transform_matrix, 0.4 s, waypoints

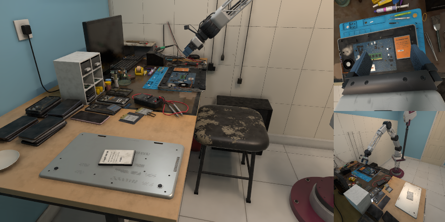R 880 555 151, 46 49 -74, 73 -68 0, 94. Camera -199 1407 453, 74 -49 -46, -55 -84 0
matrix: 0.503 0.731 0.461 0.880 0.538 -0.683 0.495 0.555 0.676 -0.001 -0.737 0.151; gripper: 0.094

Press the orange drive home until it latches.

done
